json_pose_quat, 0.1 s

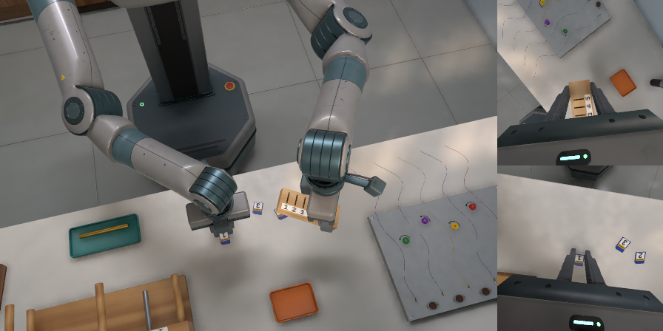R 737 34 12, 0 -1 -100, 1 100 -1, 23. L 801 259 159, 9 17 -98, 88 -47 0, 49. Camera 1028 43 974, -42 9 -90, 24 97 -1
{"right": {"position": [0.737, 0.034, 0.012], "rotation": [0.001, 0.003, 1.000, -0.003], "gripper": 0.023}, "left": {"position": [0.801, 0.259, 0.159], "rotation": [0.049, -0.854, -0.511, -0.083], "gripper": 0.049}}

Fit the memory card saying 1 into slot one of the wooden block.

{"right": {"position": [0.738, 0.036, 0.041], "rotation": [0.006, 0.033, 0.999, 0.020], "gripper": 0.002}, "left": {"position": [0.805, 0.256, 0.155], "rotation": [0.042, -0.847, -0.523, -0.082], "gripper": 0.039}}
